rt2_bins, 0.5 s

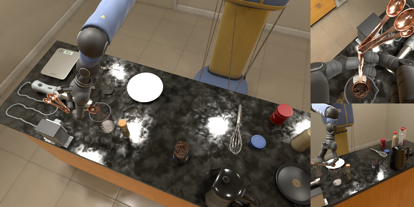R 1134 -559 241, 31 -38 -87, -75 -66 2, 4, tips 0 -16 159, 15 11 160, -15 10 161. Camera 1410 -52 1032, -46 -22 -86, -37 93 -4

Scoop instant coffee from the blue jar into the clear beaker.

0 125 128 131 124 99 135 255 128 128 128 128 128 128 128 128 128
